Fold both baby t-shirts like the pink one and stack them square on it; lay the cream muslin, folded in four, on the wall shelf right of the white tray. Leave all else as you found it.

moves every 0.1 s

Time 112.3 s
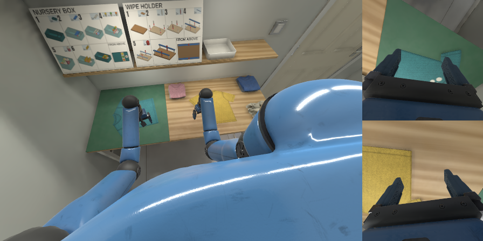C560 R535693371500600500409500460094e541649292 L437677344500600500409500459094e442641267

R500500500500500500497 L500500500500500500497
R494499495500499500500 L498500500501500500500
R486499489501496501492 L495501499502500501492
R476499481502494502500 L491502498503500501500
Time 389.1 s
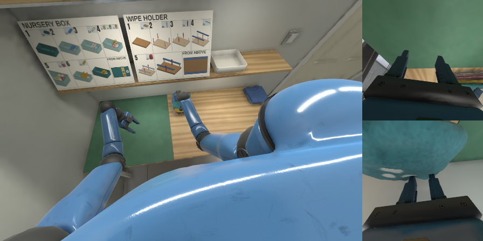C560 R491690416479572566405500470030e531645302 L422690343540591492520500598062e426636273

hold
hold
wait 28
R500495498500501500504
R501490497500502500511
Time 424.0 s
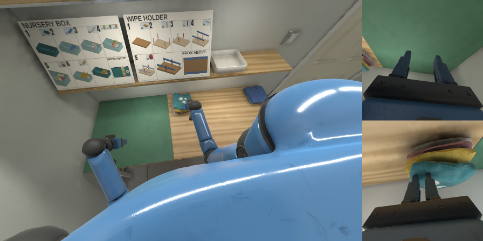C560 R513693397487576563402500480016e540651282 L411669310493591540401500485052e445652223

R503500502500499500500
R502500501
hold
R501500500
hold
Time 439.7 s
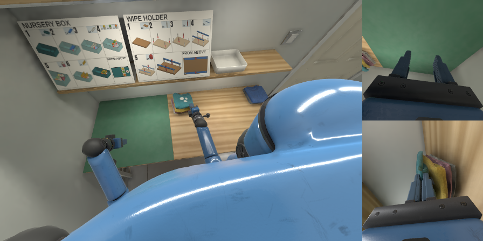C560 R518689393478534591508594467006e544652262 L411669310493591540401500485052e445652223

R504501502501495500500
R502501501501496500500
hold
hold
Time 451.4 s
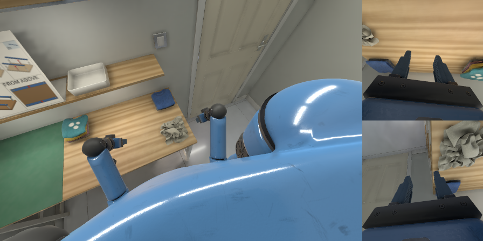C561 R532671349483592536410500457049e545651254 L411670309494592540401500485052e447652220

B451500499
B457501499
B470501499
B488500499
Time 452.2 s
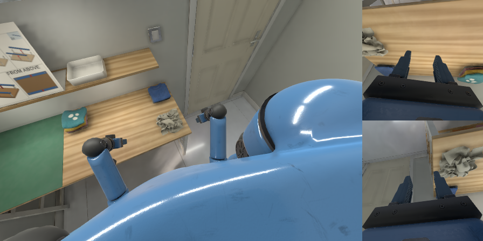C561 R532671349483592536410500457049e544651254 L411670309494592540401500485052e446652220

hold
hold
hold
hold
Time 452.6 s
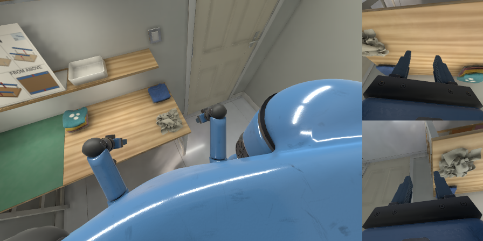C560 R531670351483591537410500457049e543652258 L411669311493591541401500485052e445652224

hold
R495503505500497500500 L507502505500502500497
R489505507500493500497 L517504508500504500496
R484508510500490500500 L525506513500506500500
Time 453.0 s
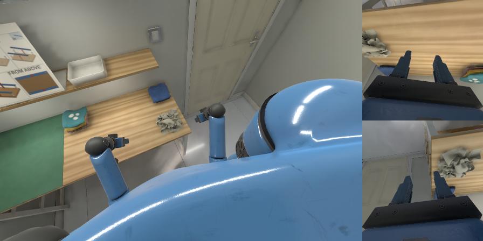C560 R529672352481592536412500452049e544652259 L414670312495591540401500488048e445652223

R481511513501487501500 L529509517501507500500
R479513514501486501500 L530511519501508499500
R479513514500486501500 L530512519500508499496
R480513511500486501500 L530512520501508500500
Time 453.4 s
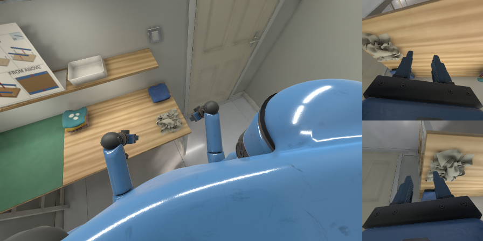C560 R520677358473591531424500435046e543652265 L427675320499591541400500499044e444652224

R482513509501487500496 L530512519501508500500
R483513506501487500500 L529513517500508499500
R483513505500487501500 L528513517500508499500
R484514503500488501500 L528514518501508500500
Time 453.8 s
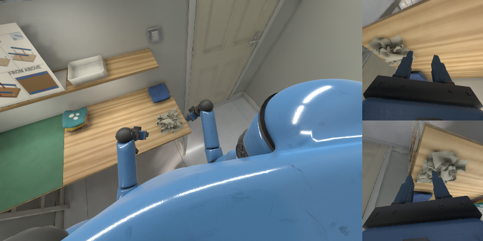C560 R513683361468591527437500423042e543652271 L439680328504591541400500510044e444652229

R485514502500489500500 L528515519501508500497
R485514501500491500500 L527516519500507500500
R485515500500492500497 L527516518500507499496
R486515499501492500500 L527517518501507499500
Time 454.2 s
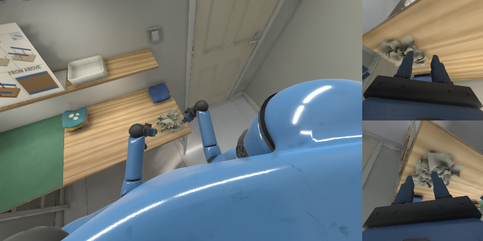C560 R505690362464591520451500413042e542652273 L453688337509591541403500523040e445652235

R486515498500493500496 L526518518501507500500
R486516497500493500500 L526519517500507500500
R487516497500493500500 L525519517500506500500
R490513497500495501500 L519515514500505500500
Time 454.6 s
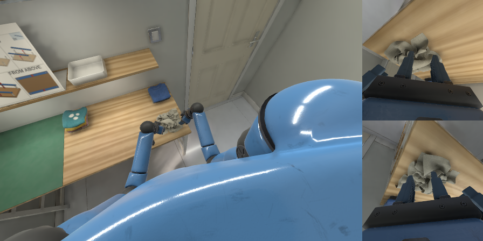C560 R499697361462591516461500408038e541652274 L464697345513591540405500532040e447650243

R494508498500496501500 L512510509500504500500
R497503498 L506505504
hold
R500500499
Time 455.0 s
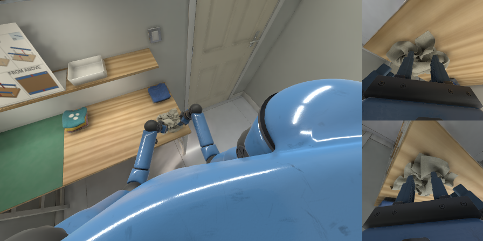C560 R497700360460591515464500407038e541652274 L468700348515591539407500536040e448650245

L500499500
L500500500500500499497
L500503501
L499506501500499500500
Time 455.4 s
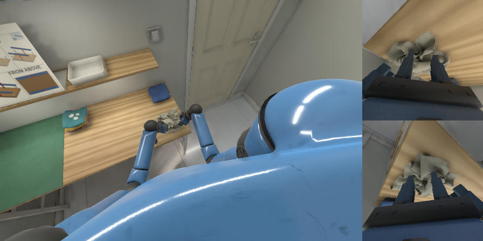C560 R497700360460591515464500407038e541652274 L468700348515591539407500536040e448650246

L499508501500498500500
L499511501
L499512501500498500500
L499512501
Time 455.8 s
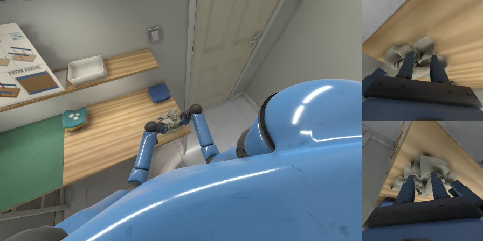C560 R497700360460591515464500407038e541652275 L467705348514591540406501533037e448650246

L500512501
L500511501
L500509500
L500507499
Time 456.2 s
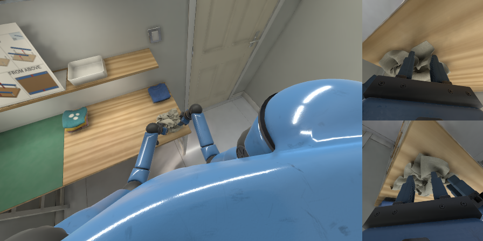C560 R497700360460591515464500407038e541652274 L467710349514591540405500533037e448649246

hold
hold
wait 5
L500500499
L500501499
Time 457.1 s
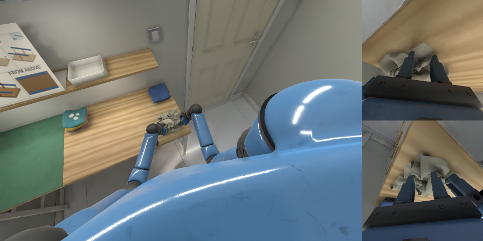C560 R497700360460591515464500407038e541652275 L467711348514591540405500533037e448649246

L500502500
L500502500
L500502500
L500502500
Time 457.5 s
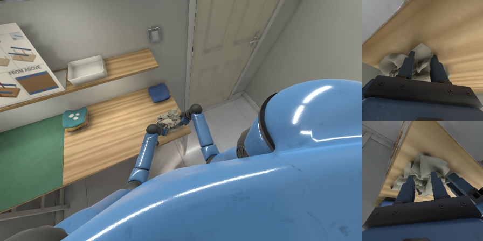C560 R497700360460591515464500407038e541652275 L467712348514591540405500533037e448649246

L500502500
L500502500501500500497
hold
hold
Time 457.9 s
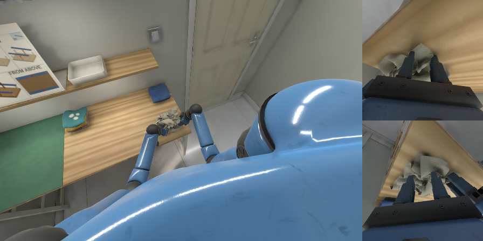C560 R497700361460591515464500407038e541652275 L467712349514590541405500533034e448649246

L500503500499500500496
hold
L499502500500500500503
hold
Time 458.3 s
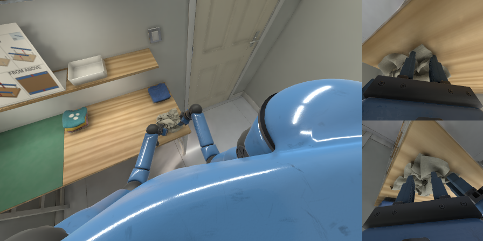C560 R497700361460591515464500407038e541652275 L467712349515590540406501533033e447649247

hold
L500503500500500501497
hold
L500503499
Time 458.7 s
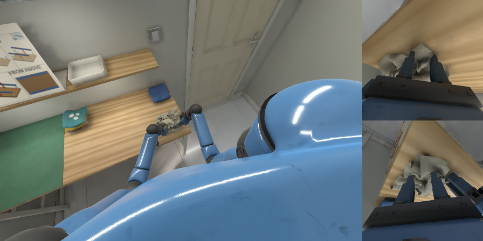C560 R497700361460591515464500407038e541652275 L467712349514590540406500533036e448649247

hold
L500503499500500500492
hold
L499503500500500501496
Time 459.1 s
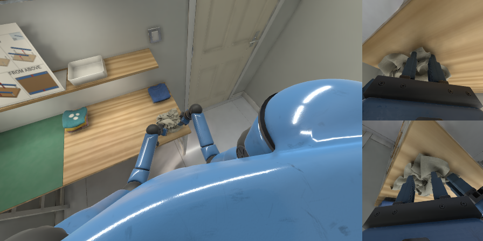C560 R497700361460591515464500407038e541652275 L467712349515590541406501533025e447649246

hold
L499503499499500500494
hold
L499503500500500501494
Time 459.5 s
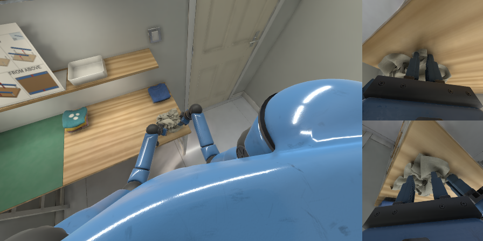C560 R497700361460591515464500407038e541652275 L467712349515590540406501533013e447649247

hold
L500503499500500500496
hold
L499503500499499500497
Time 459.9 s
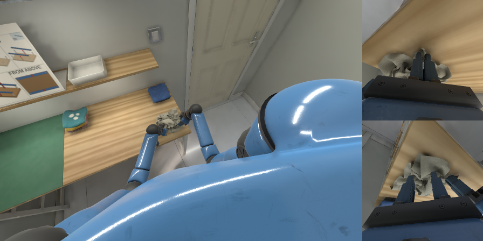C560 R497700361460591515464500407038e541652275 L467712349515590541406501533003e448649246

hold
L500503499500500501500
hold
hold
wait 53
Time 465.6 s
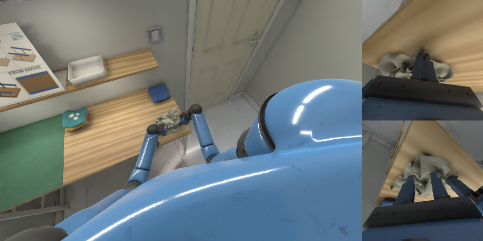C560 R497700361460591515464500407038e541652275 L467712349514590541405500532003e448649246

L498495498
L496490496499500500500
L492484495
L489481492499501500500
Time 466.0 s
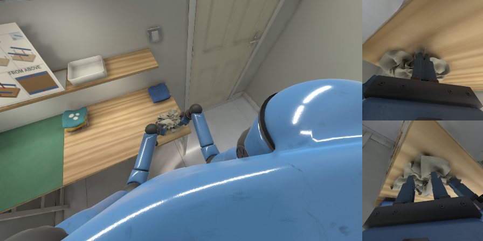C560 R497700360460591515464500407038e541652274 L465708347514591540405500532003e447650244

L487481491500502500500
L485483490501502499500
L482486489502503499500
L480488488502503499500
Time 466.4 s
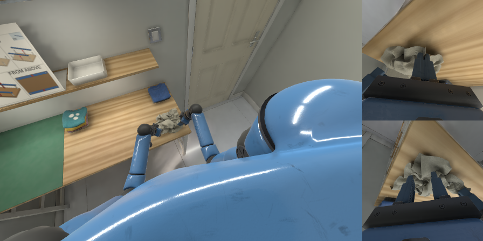C560 R497700360460591515464500407038e541652275 L459700343516590541407501536003e445651239

L478489487501503500500
L477490487502503500500
L477494487502503499500
L478496488502503499500
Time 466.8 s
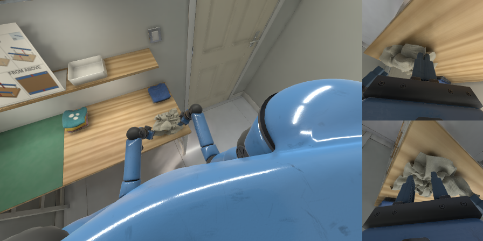C560 R497700360460591515464500407038e541652275 L448696337519589542408501540003e444652233

L478497488502502499500
L477497489502502499500
L477499488502502500500
L477499489502502500500
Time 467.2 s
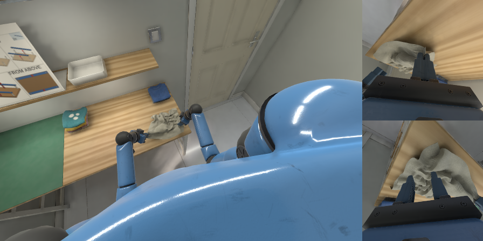C560 R497700360460591515464500407038e541652275 L438695332522587544410500544003e444652228

L477499488502502499500
L477499488502503499500
L481499491
L487499495501501500500
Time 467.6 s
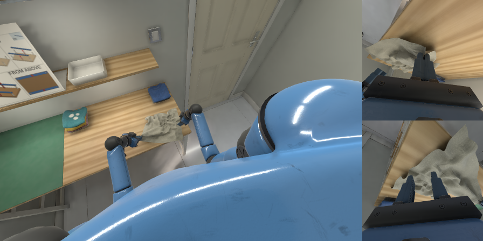C560 R497700360460591515464500407038e541652275 L429695327525585546412501547003e444652226

L494500498
hold
hold
hold
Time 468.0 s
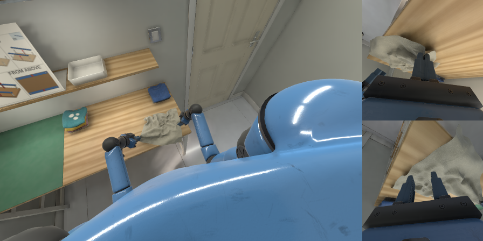C560 R497700360460591515464500407038e541652275 L427695326525585546412500547003e444652226

hold
hold
hold
hold
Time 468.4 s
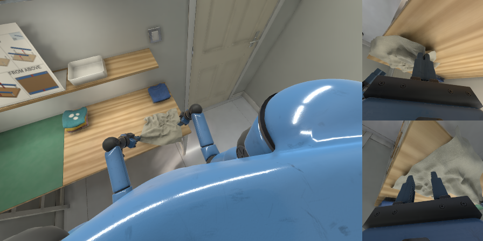C560 R497700360460591515464500407038e541652275 L427695326525585546412500547003e444652226

hold
L499500500
hold
hold
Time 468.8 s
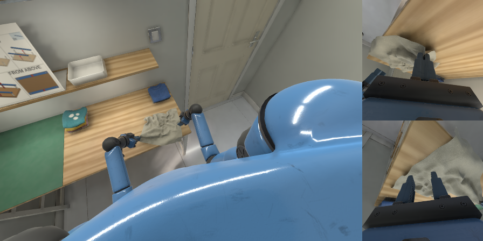C560 R497700360460591515464500407038e541652275 L427695326525585546412500547003e444652226

hold
hold
R498500495
R496500490
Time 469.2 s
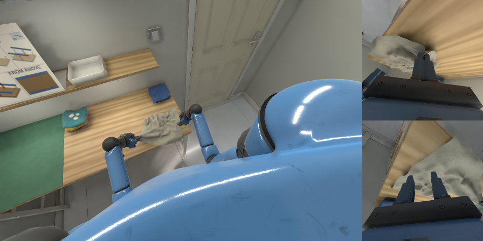C560 R497700360460591515464500407038e541652274 L427695326525585546412500547003e444652226

R494502486 L500499500
R492504484500500500497
R492506484
R494507486
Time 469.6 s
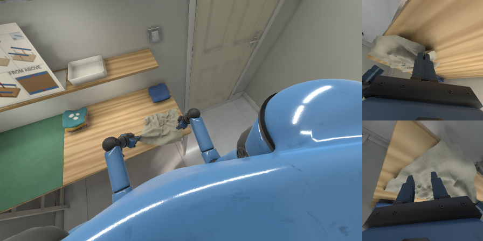C560 R494702353461591515464500407038e543652269 L427695326525585546412500547003e444652226

R495508488
R495510489
R495513491
R497515492
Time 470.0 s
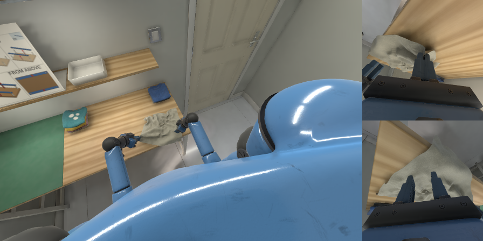C560 R492706348461591515464500407038e544652265 L427695326525585546412500547003e444652226

R498513494
R498509497
R499505499
hold
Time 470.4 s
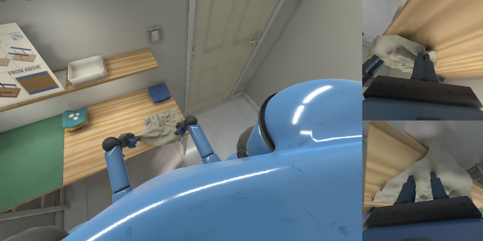C560 R491711347460591515464500407035e545652264 L427695326525585546412500547003e444652226

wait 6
R500500500
hold
hold
R500500500
hold
hold
R500500500
R499500503
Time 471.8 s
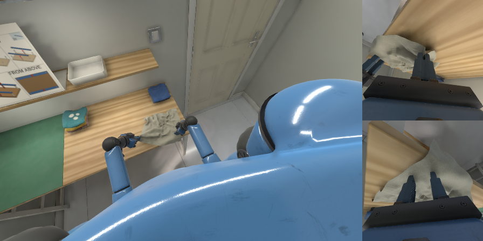C560 R491711347460591515464500407035e545652264 L427695326525585546412500547003e444652226

R498500507
R496500511
R495501513
R494500514501500499500
